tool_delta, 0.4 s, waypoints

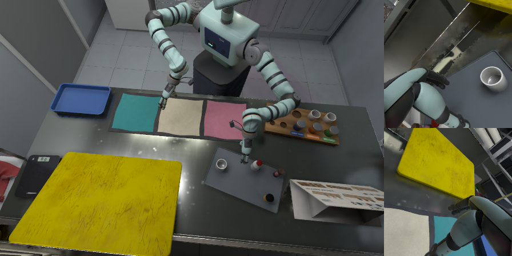R -105 861 573, 0 100 0, -68 0 -73, 81, tips 13 -10 103, 18 89 104, 3 90 105. L 255 909 309, 1 100 1, 0 -1 100, 73, tips 13 4 105, 17 -82 106, 3 -82 105. Base. Camera 1055, 1 90 44, 100 -1 0

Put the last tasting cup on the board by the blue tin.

R500500500500500500500 L582475506500501495501t500500500i500499500m500500500 B500500500
